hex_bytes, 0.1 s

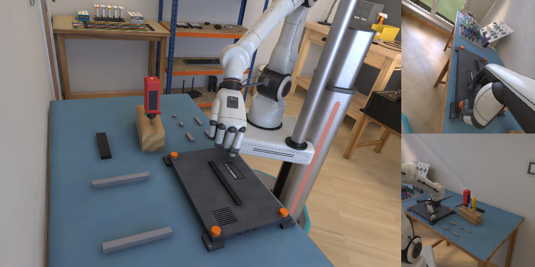R 158 512 744, 0 100 0, -2 0 -100, 12, tips 24 42 154, 25 91 156, 9 62 105, -14 57 94, -30 56 85. Base. Camera 1345, 7 52 85, 99 -13 0

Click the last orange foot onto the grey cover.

7FE7FD842800800800E82800800800800800800800800800800800800800800800800800800
